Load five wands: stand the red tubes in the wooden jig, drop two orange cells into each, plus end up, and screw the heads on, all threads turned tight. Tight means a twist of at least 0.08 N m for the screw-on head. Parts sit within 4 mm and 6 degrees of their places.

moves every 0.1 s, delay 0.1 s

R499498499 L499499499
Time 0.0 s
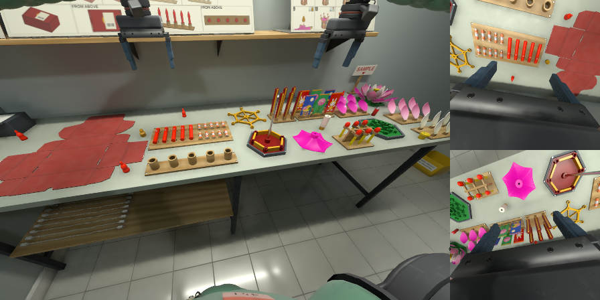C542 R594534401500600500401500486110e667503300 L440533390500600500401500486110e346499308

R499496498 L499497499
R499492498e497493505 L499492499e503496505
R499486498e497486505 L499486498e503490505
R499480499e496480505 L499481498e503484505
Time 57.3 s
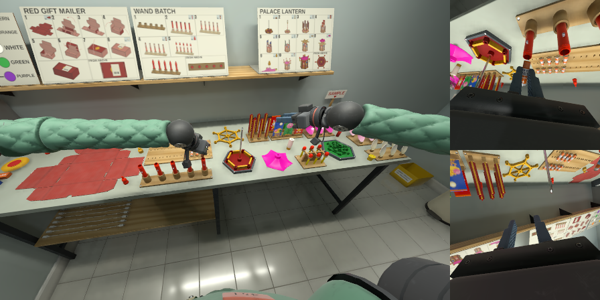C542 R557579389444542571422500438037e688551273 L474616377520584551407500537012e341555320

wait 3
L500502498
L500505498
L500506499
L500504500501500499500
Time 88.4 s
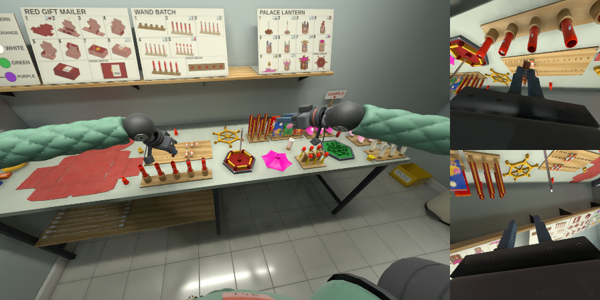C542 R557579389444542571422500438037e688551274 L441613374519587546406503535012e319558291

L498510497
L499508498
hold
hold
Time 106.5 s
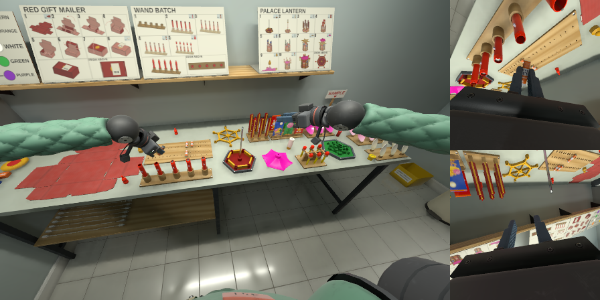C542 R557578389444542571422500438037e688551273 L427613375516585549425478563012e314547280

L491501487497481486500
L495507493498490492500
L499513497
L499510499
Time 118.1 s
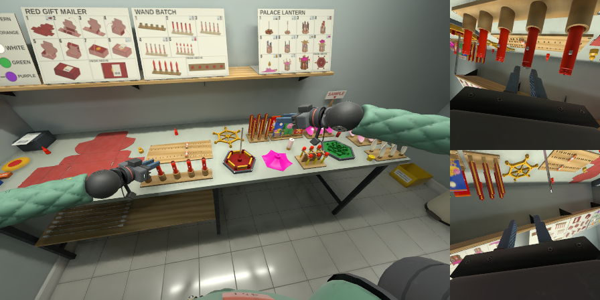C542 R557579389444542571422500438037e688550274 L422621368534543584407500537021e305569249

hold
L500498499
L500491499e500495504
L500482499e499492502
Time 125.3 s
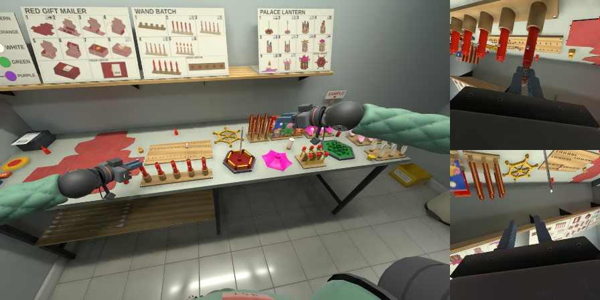C542 R557579390444542571422500438037e689550274 L405620365533545583407501537012e302564232

hold
hold
L500499499500500500510
L500499499500500500509
hold
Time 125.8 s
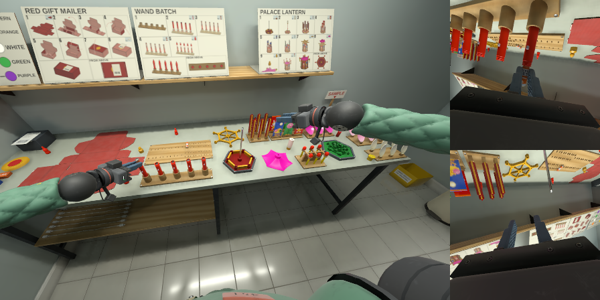C542 R557579390444542571422500438037e688550274 L405620365534542584407500537012e302564231

hold
hold
hold
L500496499
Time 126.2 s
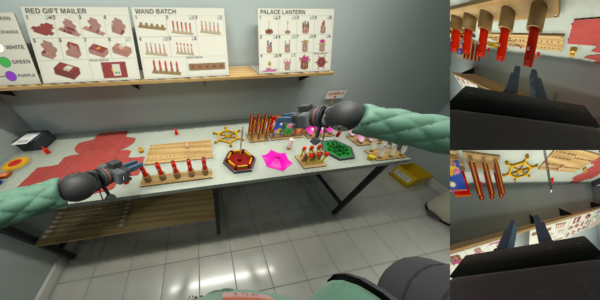C542 R557579390444542571422500438037e688550274 L405620365534542584407500537021e302564231

L500488499
L501480500500500501500
L503475502500501504500e499492506
L505478507501504510500e500491515
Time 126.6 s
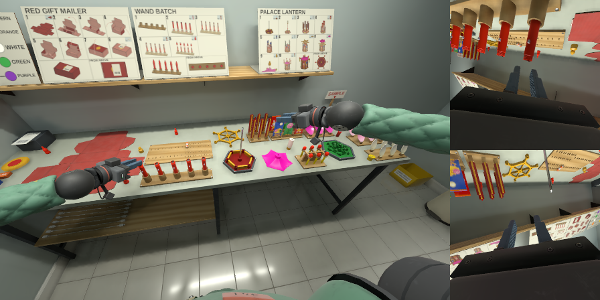C542 R557579390444542571422500438037e689550274 L405616365534542584407500537021e302563230

L509489516502508519500e502495531
L513501524502512527500e504500545
L519507531501517536500e508497562
L520509535501521541500e512491569
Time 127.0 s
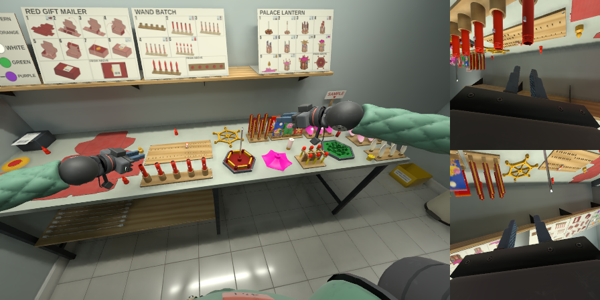C542 R557579390444542571422500438037e688550275 L409612372531549582415476547021e303561241

L523508538501525544500e517482576
Re499498503 L523509538500527544500e523476576
L524508539499530544500e528468577
Re499498504 L524509540498532544500e536462578
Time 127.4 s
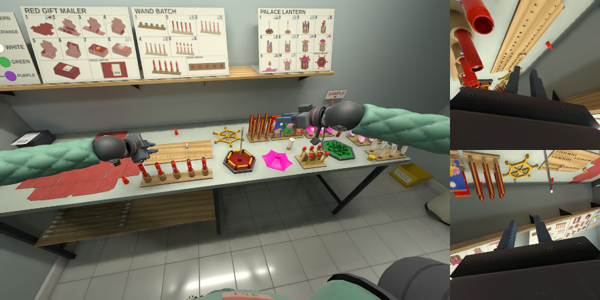C542 R557579389444542571422500438037e689550274 L418616388523565573465436568021e310554270

L523509539496534542500
L523510540494536541500
L523507541493538539500
L522508539492538537500
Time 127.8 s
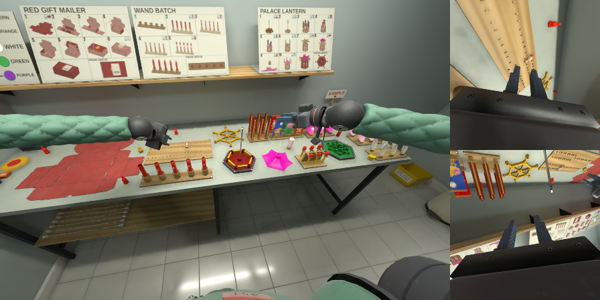C542 R557578389444542571422500438037e688550273 L428621405511579560543441569021e326536300

L521507536491537533500e562463557
L519508533491535529500e560474550
L515512528492529523500e543502539
L509519522493521516500e529521530
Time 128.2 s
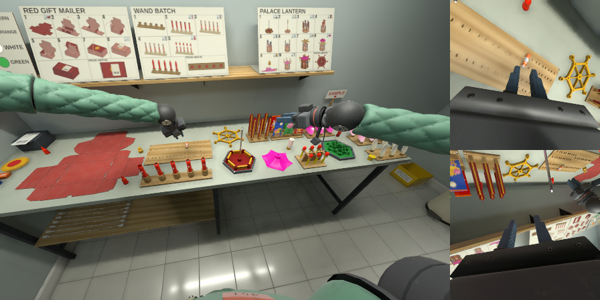C542 R557579389444542571422500438037e688550273 L437625421499588547592483535021e350520322

L502531516496512508500e522525524
L500537512499506504500
L499534507
L500521503
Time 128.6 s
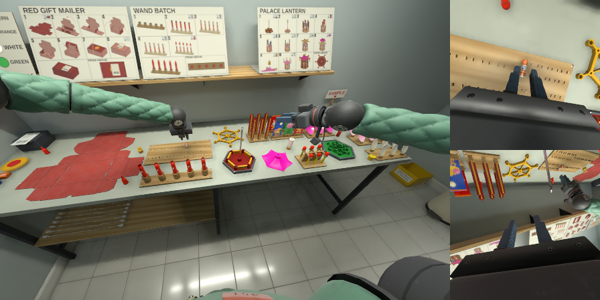C542 R556579389444542571422500438037e688550273 L440638429494591541599500515021e359528332

L499509500
hold
L499499499
hold
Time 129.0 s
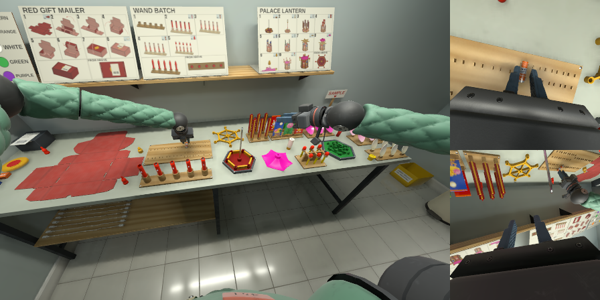C542 R557579388444542571422500438037e688550273 L440644430494591542599500514021e360532333

hold
hold
L499504499
L499510499
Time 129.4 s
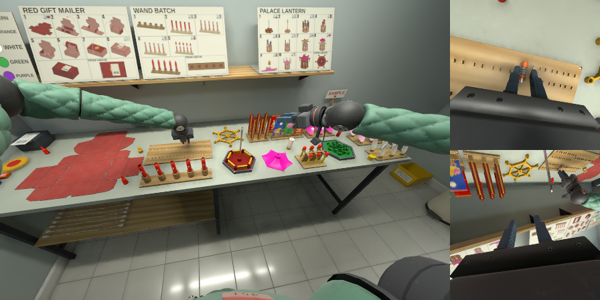C542 R557579389444542571422500438037e688550273 L440644430494591542599500514021e360532333

L498513499
L498512500
L499507499
L500502499500500499478
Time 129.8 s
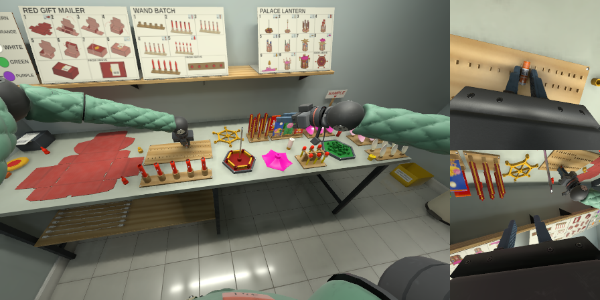C542 R557579389444542571422500438037e688550273 L440649431494591542599500514021e361535334

hold
L499499499500500500500
hold
L500497499
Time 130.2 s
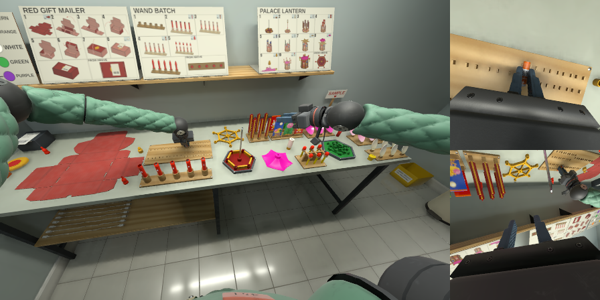C542 R557579388444542571422500438037e688550273 L440650431494591542599500514012e361536334

L500489499
L499478499e503489500
L499461498500499499500
L498449496500497498500
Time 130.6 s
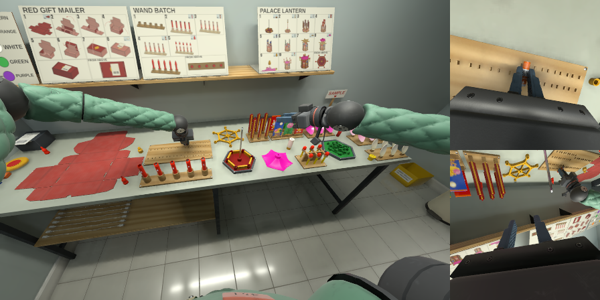C542 R557579388444542571422500438037e688550273 L440646431494591542599500514012e361533333

L494450490501491495500
L490460482502483490500e482487483
L485474472502473484500e473498477
L480484464502464478500e464508470
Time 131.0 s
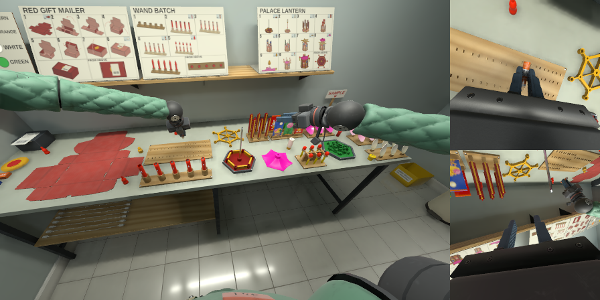C542 R557579388444542571422500438037e688550273 L438627427496590543596492528012e353524326

L476490457502457474500e457517463
L475488454502454471500e456520458
L474488450501452469500e455524452
L475488451500452469500e460524451
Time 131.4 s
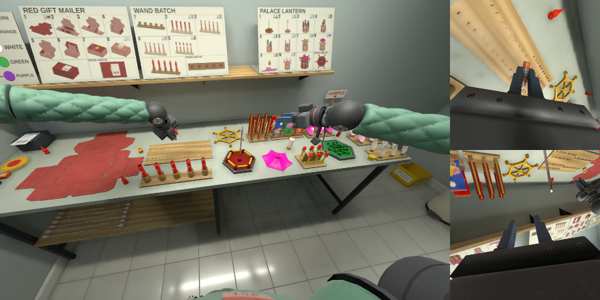C542 R557579389444542571422500438037e688550273 L429621410503589545555461574012e335529309

L475488452498452469500e462524448
L475488452497453468500e465525445
L474489452496454468500e468521442
L474489453495454468500
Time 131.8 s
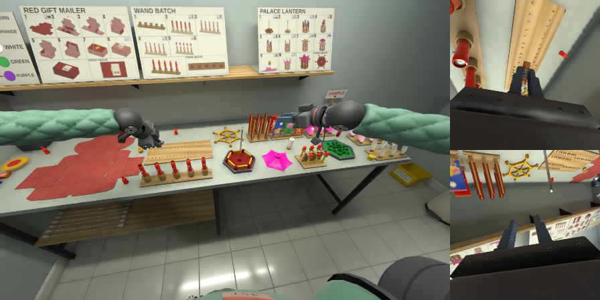C542 R557579389444542571422500438037e688550273 L418616390511587548474456586012e317539286

L477490456494458470500
L479491461494463473500
L485494471495473480500
L490499481497482487500
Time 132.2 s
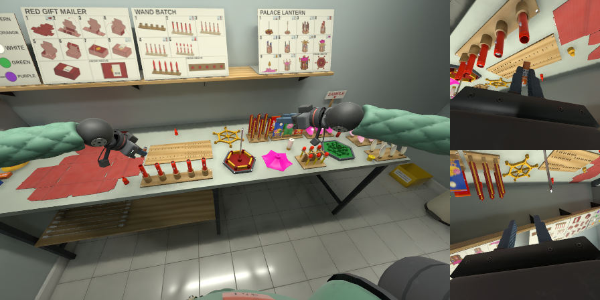C542 R557579389444542571422500438037e689551274 L408613372518585550416487552012e307547260

L495508489498490493500
L498514495499496497500
L500509499500499499500
hold
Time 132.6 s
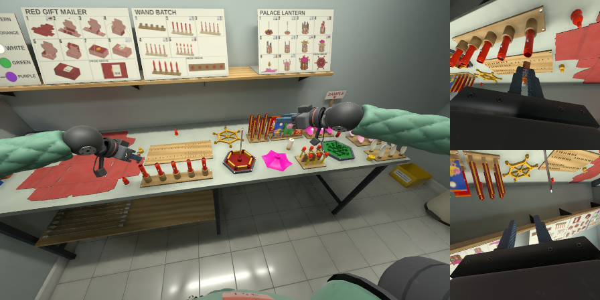C542 R557579390444542571422500438037e688550274 L405615367520584550407500537012e305550253

hold
hold
hold
L500503499
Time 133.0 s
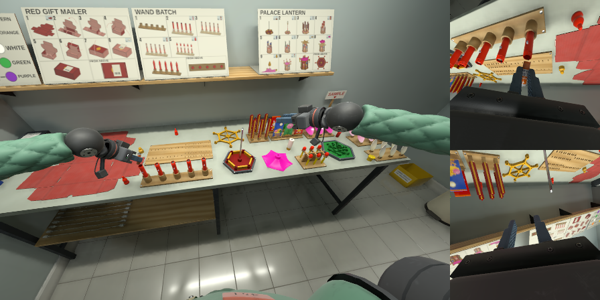C542 R557579389444542571422500438037e688550274 L406616367520584551407500537012e305551253

L500507499
L501508499e501499506
L500505499501500500500
L500501500503500499500
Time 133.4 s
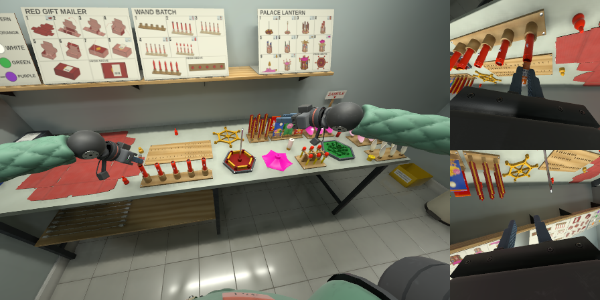C542 R557579389444542571422500438037e689550274 L406619367520584550407500537012e305550253

L500499501506500497500
L500500499512500495500
L499501497518500493500
L498500496521500492500
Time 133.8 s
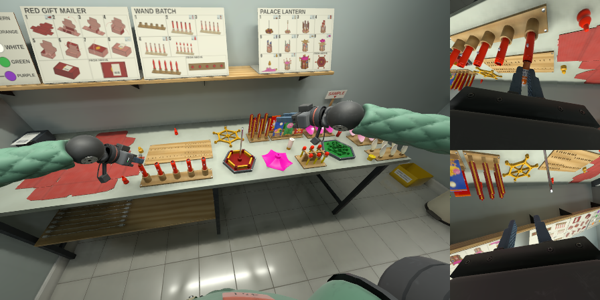C542 R557579389444542571422500438037e688550274 L406619367523578558407500537012e304552249

L498501495522500492500
L499502495519500493500
L499501495517500493500
L499501496514501494500
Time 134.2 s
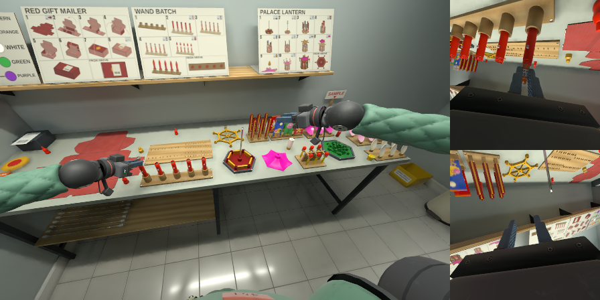C542 R557578390444542571422500438037e689550274 L405620366531555578407500537012e302558237

L500500497508501497500
L500499498503500499500
hold
hold
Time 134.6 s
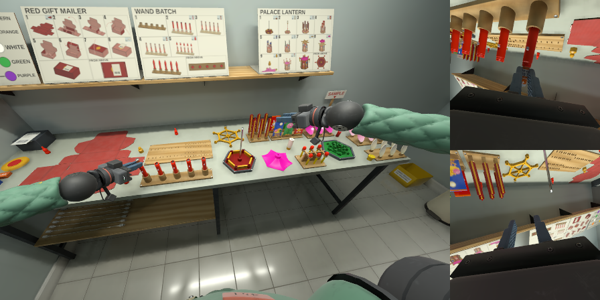C542 R557579390444542571422500438037e689550274 L405620365534542584407500537012e302561233

L500499500500500500510
L500499499500500500509
hold
hold
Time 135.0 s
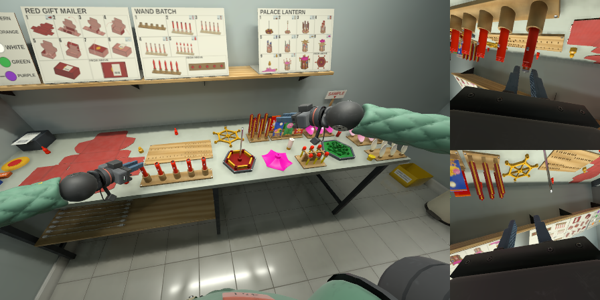C542 R557579390444542571422500438037e688550274 L405621365534542584407500537022e302561233

hold
hold
R498500498 L500496500
R491504497 L500487499
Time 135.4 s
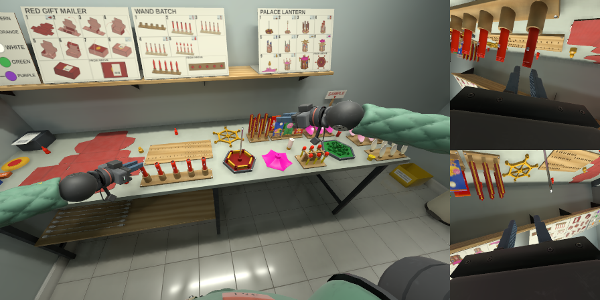C542 R557579390444542571422500438037e688550274 L405620365534542584407500537021e302561233

R481510494 L498482499499500500519
R467518491501501500500e489489536 L493485499494499501500
R459523489501501501500 L489494500488498502500
R458524489501501501500 L484506500482497503500
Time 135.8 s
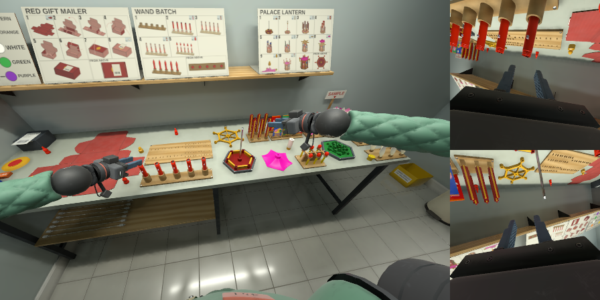C542 R547585387444542572421500439037e686547282 L403615366532548582407501536040e302559231

R463521491 L481514499478497503500
R464519490501501501500 L479518498475496504500e500489521
R462521489502501501500 L474525497468493506500
R459524488e467506555 L468532496461491509500
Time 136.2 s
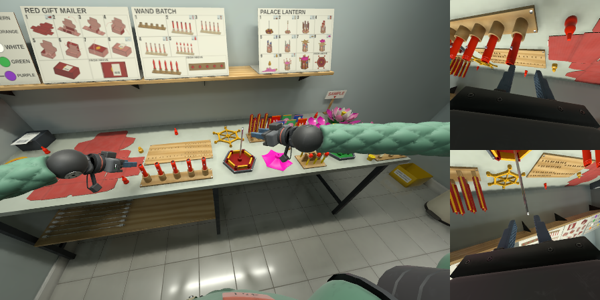C542 R530594384445540573420500440037e679546301 L395622365525574563405507529040e302555234

R453526487501501500500e462510561 L467533495459490510500
R448527484501502501500e452516566 L469529495461490511500
R446526480e447520565 L475522496469492510500
R446524477502501501500e442524561 L483514496479494508500
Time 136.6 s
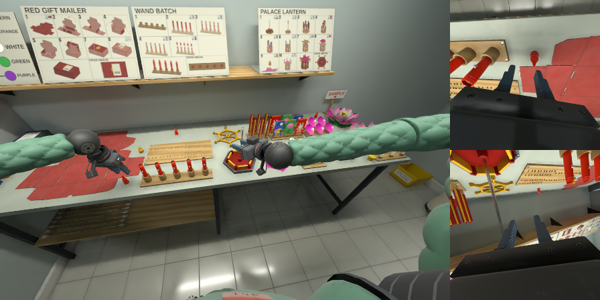C542 R510606378446538575419500441037e663551325 L381636364507599515401505512040e305551253

R445522475502501501500e434529558 L491506496488496505500
R446521475502501501500e433530552 L497501498
R445520477501501501500e428532546
R443519480501501501500e424531541 L501498499500500501500
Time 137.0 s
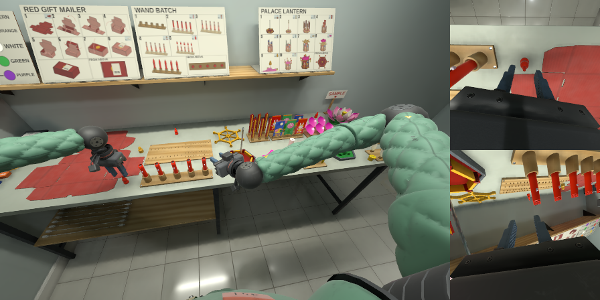C542 R486616368447536577418500443037e637562349 L378639363501600500400501507040e308550262

R442517483501501501500e424532534 L501499499
R442515486502501501500e426528528
R441514488502501501500e426526522
R440513489502501501500e426526516
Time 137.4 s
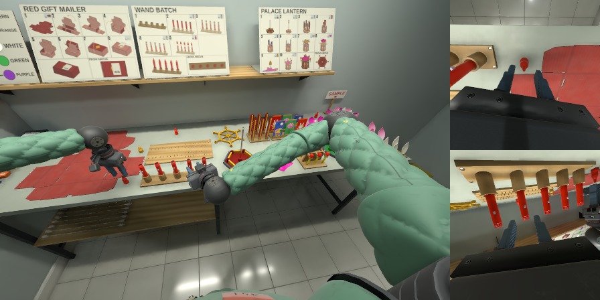C542 R460624362448534578417501444037e606575365 L378639363500600500400500507040e308550262

R441513489501501501500e430524511
R443512489501501501500e434523506
R456509492501501501500e449517502
R470506494e464513499
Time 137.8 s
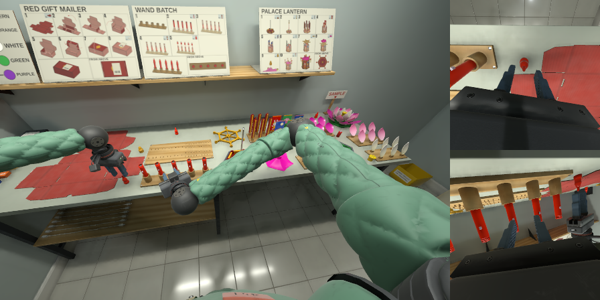C542 R436630358449532580416500446037e576585371 L379639363500600500400500507040e309550262

R485502497e482507499
R496499498e493503499
R500499499e498501500
Re499500500
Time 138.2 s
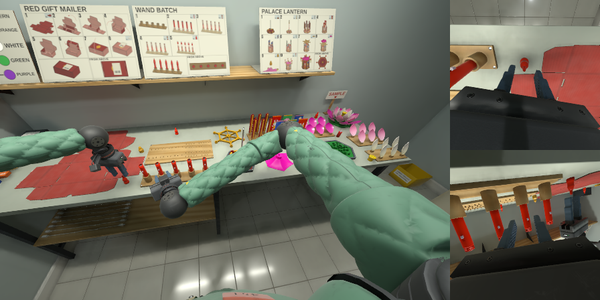C542 R430631357449531580416500446037e566588371 L379639363500600500400500507040e309550263

hold
hold
R502499499
R503499499 L502498499
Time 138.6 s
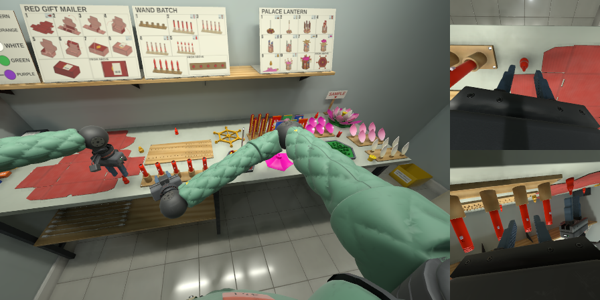C542 R429632357449531580416500446037e566588371 L379639363500600500400500507040e309550262

R503499499
L502498500
hold
hold
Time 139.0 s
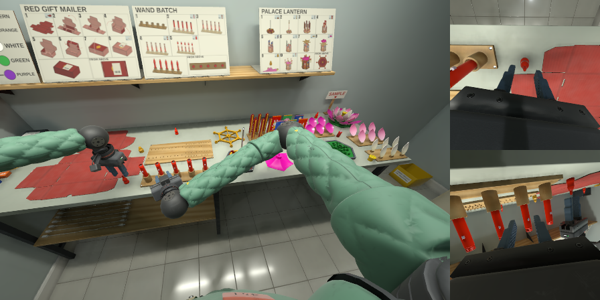C542 R430632357449531580416500446037e566588371 L379639363500600500400500507040e309550263

L501506499
L501514499
L502521500
L502524501
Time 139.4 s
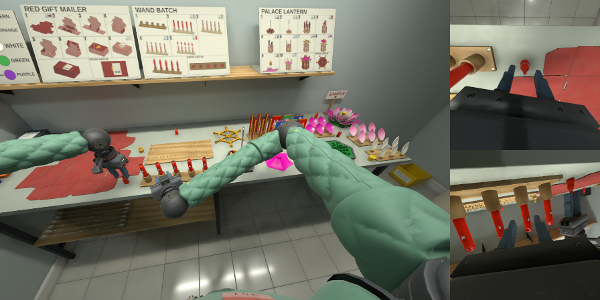C542 R430632357449531580416500446037e566588371 L379643363500600500400500507040e309551264

L502522501
L501515500
L501507499
L500501498500500500460
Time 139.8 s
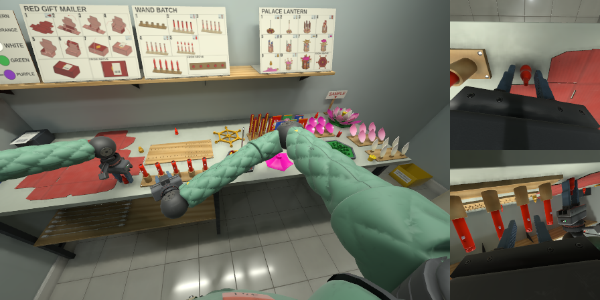C542 R430632357449531580416500446037e566588371 L379652363500600500400500507040e310554266

L501498499
hold
hold
hold
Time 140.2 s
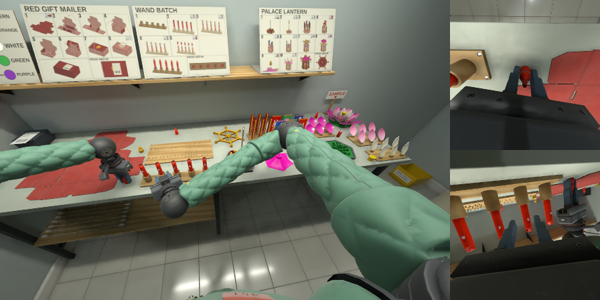C542 R430632357449531580416500446037e566588371 L379652363500600500400500507022e310554266

hold
R501498500 L501496499
R498500505 L501489499e500497504
R493503511 L501480499500499501500e500493501
R489505517 L502468499500498501500e500489500
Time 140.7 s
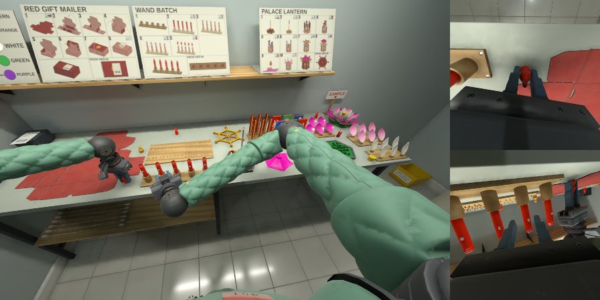C542 R429632359449531580416500446037e566589371 L379650363500600500400500507022e310554266

R488506519500501501500 L505460500500494500500
R490505517 L511461501500485500500
R492505513e494502500 L518467501500475500500
R496502508e495498501 L527467502499464500500
